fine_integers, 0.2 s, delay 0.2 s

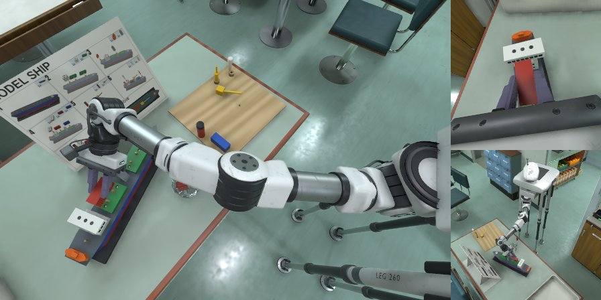R 914 249 1015, -3 73 -68, 100 3 -1, 28. Base. Camera 556 268 1625, 13 -40 -91, -92 -38 3
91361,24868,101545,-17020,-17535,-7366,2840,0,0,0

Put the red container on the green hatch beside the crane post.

91414,24665,99058,-17059,-17501,-7427,1651,12,1,-2
